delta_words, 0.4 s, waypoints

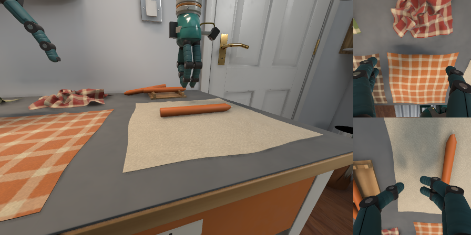R 25 24 372, -2 100 6, 27 6 -96, 30, tips 0 -24 145, 12 23 146, -12 23 147. L -337 -34 282, 0 100 0, 98 0 21, 126, tips 0 75 145, 12 -74 147, -12 -74 147. Base. Head -12 20. Camera 275, 0 34 94, 100 0 0

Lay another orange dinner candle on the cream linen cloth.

R left 43 away 155 tipaway 9 ccw 1 tipleft 3 open 1t500500500i500500500m500500500 L right 0 tipaway 0 E501500
